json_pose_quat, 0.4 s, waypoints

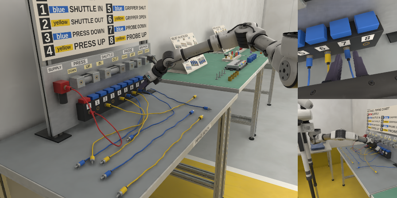R 956 -211 99, 71 -1 -70, -1 -100 0, 25. Base. Camera 231 880 488, 50 -80 -33, -85 -53 -3
{"arm": {"position": [0.956, -0.211, 0.099], "rotation": [0.004, 0.923, -0.006, 0.384], "gripper": 0.025}, "base": [0.000, 0.000, 0.000]}

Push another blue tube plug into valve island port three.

{"arm": {"position": [0.869, -0.201, 0.189], "rotation": [0.085, 0.900, -0.208, 0.375], "gripper": 0.021}}
